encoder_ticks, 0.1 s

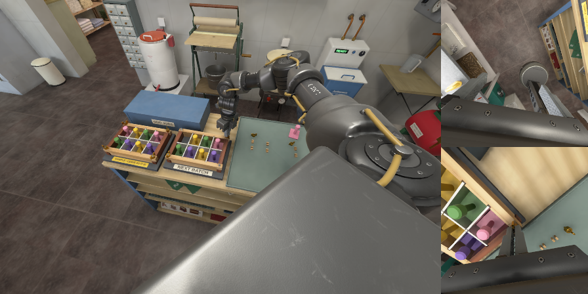R joints 81 42 -110 72 -63 1 -69, 559 -414 955, 0 0 -100, 19 -98 0, 4. L joints -15 134 20 108 -74 39 127, 414 481 1359, 0 0 -100, 0 -100 0, 110. Torso joints 918. Base. Head -36 53. Camera 110 -43 1606, 49 -36 -80, -59 -81 0
2968,2529,795,2871,1334,2061,1259,4,1878,3571,2272,3276,1206,2496,3497,110,918,0,0,2048,1637,2648

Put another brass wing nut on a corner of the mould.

2930,2538,870,2861,1300,2027,1560,0,1877,3572,2273,3275,1206,2497,3497,110,918,0,0,2048,1637,2648
